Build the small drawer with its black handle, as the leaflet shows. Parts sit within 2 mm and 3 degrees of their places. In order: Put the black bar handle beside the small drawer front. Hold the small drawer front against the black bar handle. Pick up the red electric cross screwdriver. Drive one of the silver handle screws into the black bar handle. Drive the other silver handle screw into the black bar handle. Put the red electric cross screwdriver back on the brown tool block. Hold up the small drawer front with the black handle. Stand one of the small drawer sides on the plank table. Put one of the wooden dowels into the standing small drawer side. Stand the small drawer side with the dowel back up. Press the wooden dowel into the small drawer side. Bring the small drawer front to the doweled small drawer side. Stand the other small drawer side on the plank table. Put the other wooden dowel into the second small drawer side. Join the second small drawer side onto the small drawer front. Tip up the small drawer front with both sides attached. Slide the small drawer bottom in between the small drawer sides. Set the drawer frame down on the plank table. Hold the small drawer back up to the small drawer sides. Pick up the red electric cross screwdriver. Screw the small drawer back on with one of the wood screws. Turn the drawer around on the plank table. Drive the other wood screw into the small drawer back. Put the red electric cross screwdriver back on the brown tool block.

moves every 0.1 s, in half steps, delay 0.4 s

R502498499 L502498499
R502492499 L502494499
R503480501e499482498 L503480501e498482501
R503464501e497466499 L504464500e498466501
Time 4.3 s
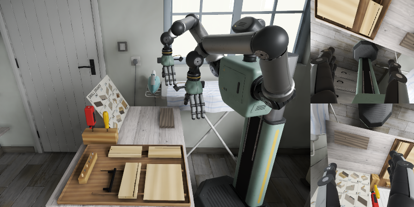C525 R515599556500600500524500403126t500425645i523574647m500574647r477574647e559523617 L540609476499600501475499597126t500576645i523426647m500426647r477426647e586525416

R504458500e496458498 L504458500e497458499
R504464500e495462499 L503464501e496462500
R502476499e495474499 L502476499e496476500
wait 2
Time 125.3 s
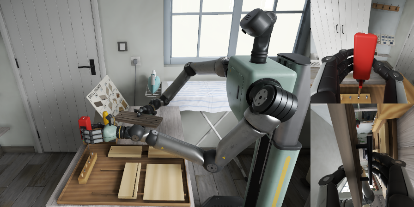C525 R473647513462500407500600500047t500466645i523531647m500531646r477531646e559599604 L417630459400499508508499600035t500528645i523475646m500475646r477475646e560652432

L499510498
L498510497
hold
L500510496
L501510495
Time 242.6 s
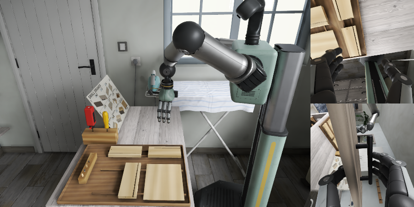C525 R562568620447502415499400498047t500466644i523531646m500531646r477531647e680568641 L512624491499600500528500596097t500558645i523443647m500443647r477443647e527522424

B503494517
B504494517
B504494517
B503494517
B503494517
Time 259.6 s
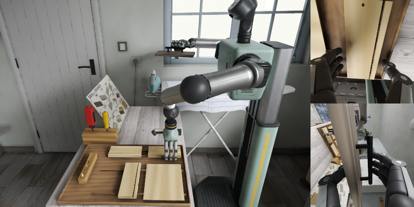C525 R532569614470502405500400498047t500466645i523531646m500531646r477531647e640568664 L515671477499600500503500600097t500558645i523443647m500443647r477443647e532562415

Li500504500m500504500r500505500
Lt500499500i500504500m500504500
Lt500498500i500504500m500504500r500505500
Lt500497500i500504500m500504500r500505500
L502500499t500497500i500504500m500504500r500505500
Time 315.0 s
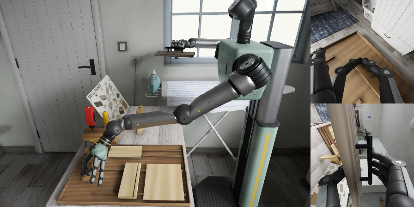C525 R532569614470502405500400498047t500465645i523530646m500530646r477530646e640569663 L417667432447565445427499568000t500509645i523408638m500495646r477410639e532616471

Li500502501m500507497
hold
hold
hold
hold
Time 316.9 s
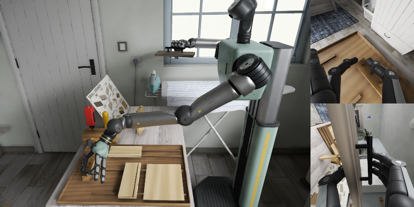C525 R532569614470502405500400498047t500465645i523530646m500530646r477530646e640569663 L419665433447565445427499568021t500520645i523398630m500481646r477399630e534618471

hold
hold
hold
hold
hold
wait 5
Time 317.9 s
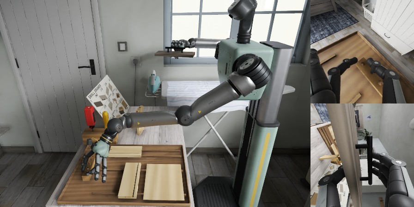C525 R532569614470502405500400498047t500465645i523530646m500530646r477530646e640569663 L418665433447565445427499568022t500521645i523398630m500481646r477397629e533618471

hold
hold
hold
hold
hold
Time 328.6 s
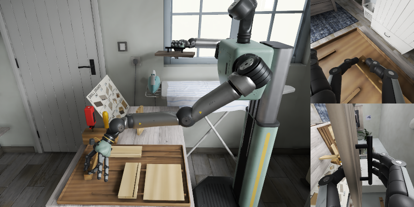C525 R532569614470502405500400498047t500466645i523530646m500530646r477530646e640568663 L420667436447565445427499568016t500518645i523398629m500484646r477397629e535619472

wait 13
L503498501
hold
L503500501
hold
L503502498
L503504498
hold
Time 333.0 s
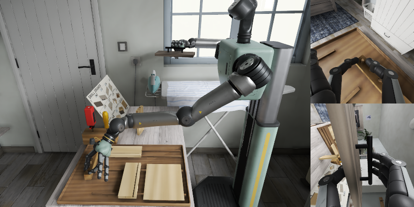C525 R532568614470502405500400498047t500466645i523530646m500530646r477530646e640568664 L420667437447564444427499568016t500518645i523398629m500484647r477397629e535619472

Lm500500499
hold
hold
hold
Lm500501501
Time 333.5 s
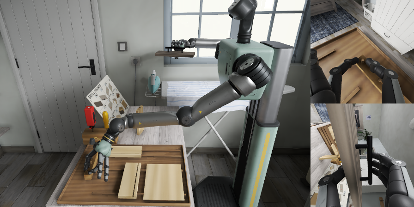C525 R532568614470502405500400498047t500466645i523530646m500530646r477530646e640568664 L420667437447564444427499568016t500518645i523398629m500484647r477397629e535619472

hold
hold
hold
hold
L502500499
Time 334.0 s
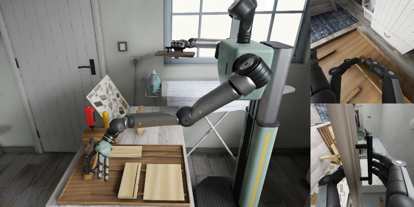C525 R532568614470502405500400498047t500466645i523530646m500530646r477530646e640568664 L420667437447564444427499568016t500518645i523398629m500484646r477397629e535619472

L502496499
L503492498
L502488496
L502490496500496500500
L501496497500488500500m500499500
L499500498500482500500
L497500502500478500500
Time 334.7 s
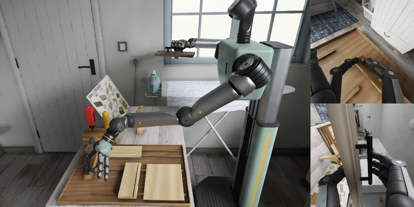C525 R532569614470502405500400498047t500466645i523530646m500530646r477530646e640568664 L420666437448565445427499568015t500518645i523398629m500485647r477397629e535619472

L496498505501478502500e446394523
L498494501501482502500e464420514
L507496489502482499500
L507498489502482499500
L508502493500486500500e504518479
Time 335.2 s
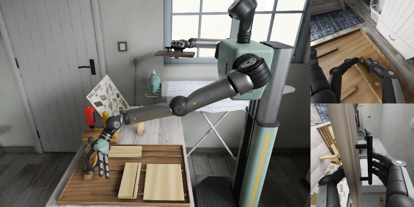C525 R532569614470502405500400498047t500466645i523530646m500530646r477530646e641568664 L419666438456565438418499558016t500518645i523398629m500484647r477397629e527607476

Le504516484
L505500501
L505498501502500499500
hold
hold
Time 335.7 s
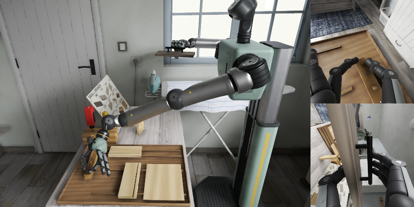C525 R532568614470502405500400498047t500466645i523530646m500530646r477530646e641568663 L419666437466564432410499544016t500518645i523398629m500484647r477397629e523599475

hold
hold
hold
hold
hold
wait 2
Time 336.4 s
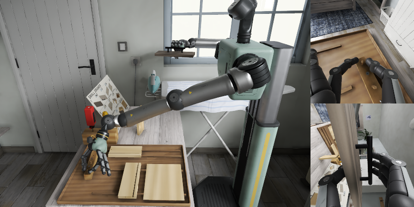C525 R532569614470502405500400498047t500466645i523530646m500530646r477530646e641568663 L419666437466565432410500544016t500518645i523398629m500484647r477397629e523598475

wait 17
Rr500481496 L506498499500504500500e505516492
L508498498500506500500e511530484
L510498497500506500500e514534480
Rr500481495 L508498498501506502500e514530480
L506502499e507516489
L505502497
L503502498
L503504498
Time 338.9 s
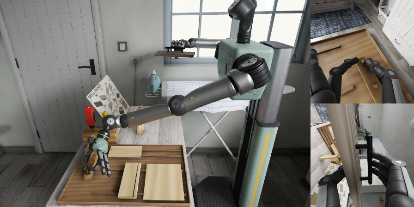C525 R532568614470502405500400498047t500466645i523530646m500530646r477530647e641568663 L420666437463565434413499549016t500518645i523398629m500484647r477397629e526606471

L504506500
L503508498m500501500
L503510498
L503512498
hold
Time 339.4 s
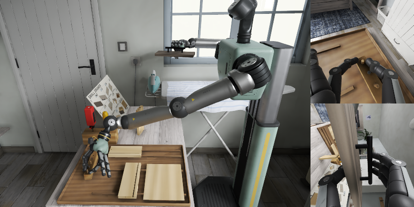C525 R532568614470502405500400498047t500466645i523530646m500530646r477530647e640568663 L420667437462565434413499549016t500518645i523398629m500484647r477397629e526606470

hold
hold
hold
hold
Lm500502501
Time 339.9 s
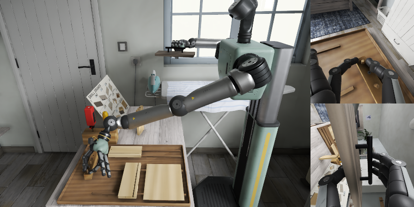C525 R533569614470502405500400498047t500466645i523530646m500530646r477530647e640568664 L420667437462564434413499549016t500518645i523398629m500483646r477397629e526605471

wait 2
L505512497
hold
Lm500502500
hold
Lm500502500
hold
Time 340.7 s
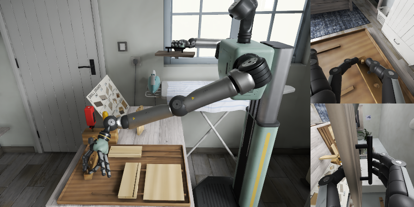C525 R533568614470502405500400498047t500466645i523530646m500530646r477530647e640568664 L420667437462564433413499549016t500518645i523398629m500484647r477397629e526605471

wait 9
Lm500502500
hold
L503508498
L503504498
L503498498
L504496500
L504494500
hold
L506496499500500500500m500499500
hold
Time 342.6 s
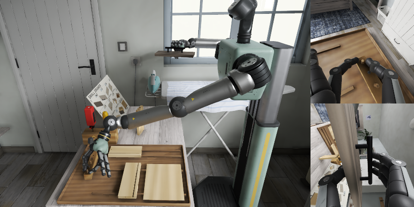C525 R532569614470502405500400498047t500466645i523530646m500530646r477530647e640568664 L420667437462565434413499549015t500518645i523398629m500485647r477397629e526606471

L504500500
L504502500m500499500
L504502500
L503502498
Rr500480495
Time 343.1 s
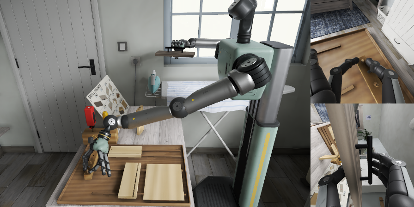C525 R532568614470502405500400498047t500466645i523530646m500530646r477530647e641568663 L420666437462565434413499549015t500518645i523398629m500485647r477397629e526606470

hold
hold
hold
hold
hold
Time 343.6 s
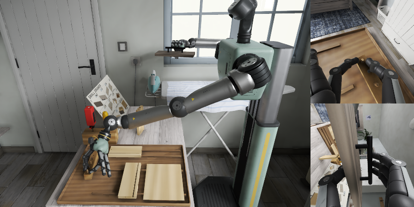C525 R532568614470502405500400498047t500466645i523530646m500530646r477530647e640568664 L420667437462565434413499549015t500518645i523398629m500484646r477397629e526606471

hold
hold
hold
Lm500499501
hold
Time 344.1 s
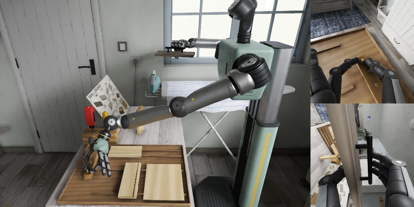C525 R532568614470502405500400498047t500466645i523530646m500530646r477530647e640568664 L420667437462565434413499549016t500518645i523398629m500484646r477397629e526606471

hold
hold
hold
hold
hold
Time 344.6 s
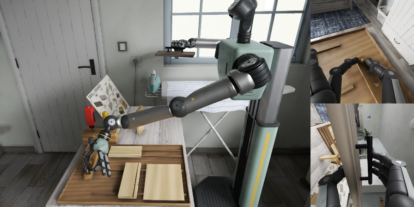C525 R532568614470502405500400498047t500466645i523530646m500530646r477530647e640568664 L420667438462565434413499549016t500518645i523398629m500484647r477397629e526606471

hold
Lm500499500
hold
hold
hold
hold
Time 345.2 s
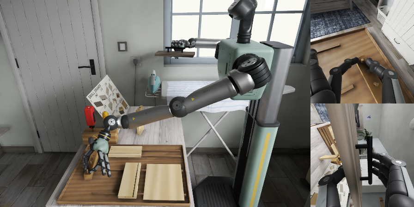C525 R532568614470502405500400498047t500466645i523530646m500530646r477530647e640568664 L420667438462565434413499549016t500518645i523398629m500484647r477397629e526606471

hold
hold
hold
hold
Lt500498500m500501500
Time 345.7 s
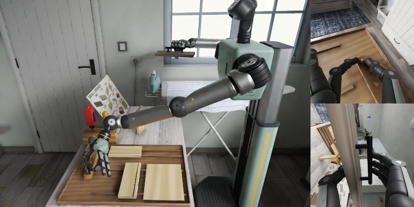C525 R532568614470502405500400498047t500466645i523530646m500530646r477530647e640568664 L420667438462565434413499549016t500518645i523398629m500484646r477397629e526606471

Lt500495500m500504500
hold
Lt500495500m500505500
Lt500500499m500505500
Lm500505500
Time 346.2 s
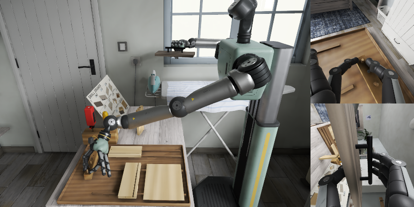C525 R532568614470502405500400498047t500466645i523530646m500530646r477530647e640568664 L420667438462565434413499549015t500517645i523398629m500484646r477397629e526606471

Lm500506500
Lm500506500
Lm500506499
Lm500503499
Lt500495498i500503503m500507496r500503502
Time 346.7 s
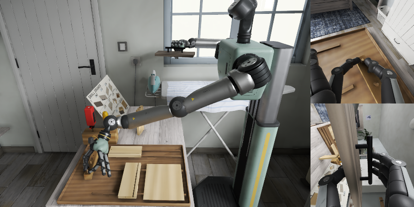C525 R532568614470502405500400498047t500466645i523530646m500530646r477530647e640568664 L420667437462565434413499549009t500516645i523398629m500489647r477397629e526606471

Li500506505m500508496r500506505
Rr500480494 Lt500494499i500506505r500506505
Li500506505r500506505
Li500506505r500506505
Lt500495498i500507505r500507505
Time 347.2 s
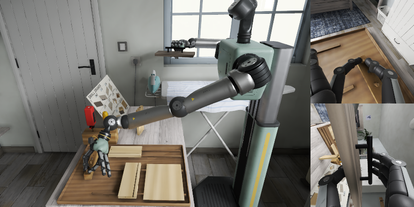C525 R532569614470502405500400498047t500466645i523530646m500530646r477530647e640568664 L420667437462565434413499549005t500516644i523399630m500493646r477399631e526606471

Li500507504
hold
Li500505503r500503502
Li500506503r500503502
hold
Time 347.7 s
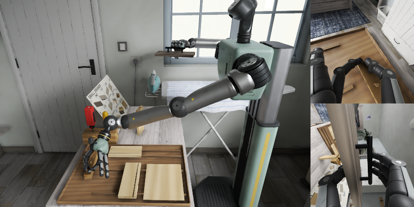C525 R532568614470502405500400498047t500466645i523530646m500530646r477530646e640568663 L420667438462565434413499549004t500515645i523409638m500493646r477409638e526606471

L505498497
L505496497
L505494497t500496498m500505498
L505492497t500497499i500497499m500503499r500499499
L505488497i500495498r500497498
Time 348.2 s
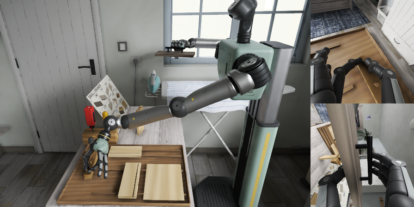C525 R532569614470502405500400498047t500465645i523530646m500530646r477530646e640568663 L420667438462565434413499549004t500515645i523418643m500493646r477413641e526606471

L506484499i500494497
L506482499
L503482498
L503482498i500498498r500499499
L503478498
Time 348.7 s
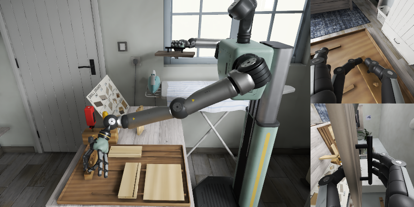C525 R532568614470502405500400498047t500466645i523530646m500530646r477530646e641568663 L420665437463565434413499549004t500515645i523413641m500493646r477411640e527607470

L503474498
L502472499
L502480499
hold
hold
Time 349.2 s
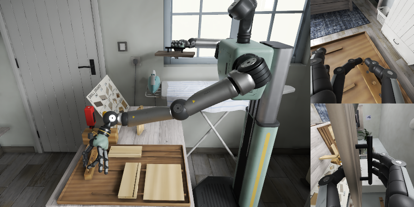C525 R532569614470502405500400498047t500466645i523530646m500530646r477530646e641568663 L420659437462565434413499549004t500515645i523410638m500493646r477410639e527608468

L503498498
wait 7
L511478498
L521456499
L532440511502504499500e512518458
L540434527502510499500
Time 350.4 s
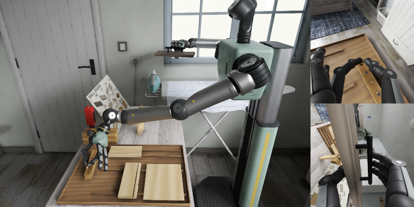C525 R532569614470502405500400498047t500466645i523530646m500530646r477530646e641568663 L420657437462565434413499549004t500515645i523410638m500493646r477410639e527607468

L543442549503516498500m500505499
L545454567505522497500t500496499i500501501m500505498r500501501
L544460576507526496500t500495498i500502502m500507497r500503502e503490447
L544462581506526494500i500503502m500508497r500504502e502484445
L546466580504526495500t500495498i500505503e503486458
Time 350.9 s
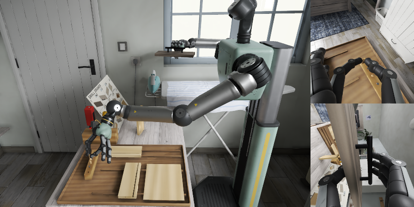C525 R532568614470502405500400498047t500466645i523530646m500530646r477530646e641568663 L427643442459566437416499554004t500515645i523410638m500493646r477410639e530612456

L545466583505528497500i500505503r500504502e502490473
L545466583505528497500i500504503r500503502
Rm500480495 L543468584506528499500
L544470585504528500500
L543472584504528500500
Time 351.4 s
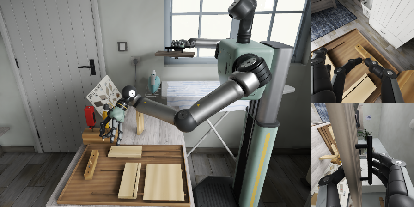C525 R532568614470502405500400498047t500466645i523530646m500530646r477530646e640568664 L438633465447570452432498573003t500514644i523414641m500493647r477414641e531608442

L543474584504528500500i500499499r500501500
L544478585504530502500t500496499m500506497
L544478585502530503500t500497499i500498498m500504498r500498499
L546480584502530503500i500496498r500495497
L544482585503530505500i500495497r500494497
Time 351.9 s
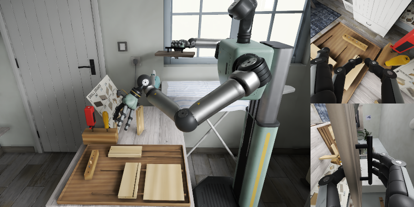C525 R532569614470502405500400498047t500466645i523530646m500530646r477530646e640568664 L449625489437571471454495588003t500514644i523417643m500493647r477417643e530607442

L544486585503528505500m500505498r500495497
L544486585503528505500e497510537
L542488582501528506500i500498499r500498499
L536498567501524506500
L528510546503516505500
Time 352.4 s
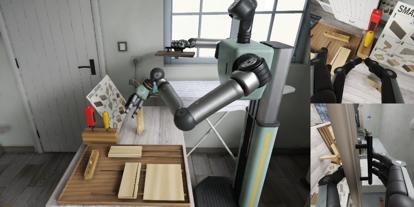C525 R532568614470502405500400498047t500466645i523530646m500530646r477530646e640568664 L461620514428569491481492598004t500514645i523412640m500493647r477412640e530609448

L516524523501508502500
L506534506500504500500
L503532498
L503522498501500502500
L503510498
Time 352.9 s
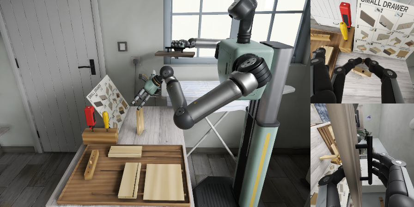C525 R532569614470502405500400498047t500466645i523530646m500530646r477530646e640568664 L470621533425566507501491600004t500514645i523410639m500493647r477410639e531614455

hold
hold
hold
hold
hold
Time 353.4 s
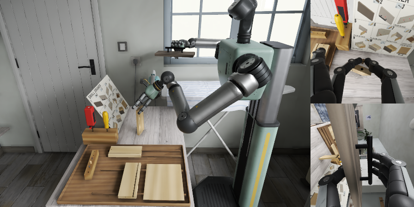C525 R532568614470502405500400498047t500466645i523530646m500530646r477530646e640568664 L470627533425565508502491600004t500514645i523410639m500493647r477410639e534618455

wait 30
L506498499
L511498498497500499500
L515498498496500500500
L520500498496500500500
L517500497497500499500
L515500498497500499500
hold
L503498498499500498500
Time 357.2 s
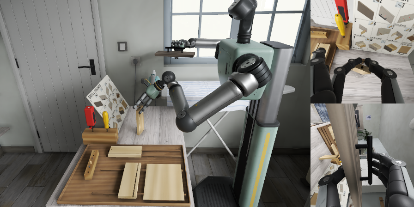C525 R532569614470502405500400498047t500466645i523530646m500530646r477530646e640568664 L472627534425565506502493600004t500514645i523410639m500493647r477410639e531614453

hold
L503498498
hold
hold
hold
